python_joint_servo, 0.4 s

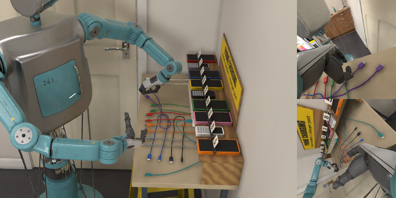R joints 55 8 -64 57 -60 62 -124, 433 125 201, -59 78 21, 35 48 -80, 96, tips 15 -12 123, 21 106 124, 4 106 125. L joints -11 68 -7 89 90 -102 -120, 176 494 49, -24 17 -96, 58 81 0, 7, tips 18 -31 107, 18 -63 108, 6 -43 74. Torso joints 414. Base. Camera 1207 -675 1072, -55 62 -56, 75 66 0
right.servo_j([0.955, 0.132, -1.118, 0.997, -1.040, 1.091, -2.159])
right.gripper.move(0.096)
right.move_thumb(0.015, -0.012, 0.123)
right.move_index(0.021, 0.106, 0.124)
right.move_middle(0.004, 0.106, 0.125)
left.servo_j([-0.197, 1.184, -0.122, 1.551, 1.565, -1.783, -2.097])
left.gripper.move(0.007)
left.move_thumb(0.018, -0.031, 0.107)
left.move_index(0.018, -0.063, 0.108)
left.move_middle(0.006, -0.043, 0.074)
torso.move(0.414)
base.move(0.000, 0.000, 0.000)

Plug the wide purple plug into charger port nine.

left.servo_j([-0.304, 1.167, -0.029, 1.455, 1.629, -1.693, -2.097])
left.move_thumb(0.018, -0.032, 0.107)
left.move_index(0.018, -0.064, 0.108)
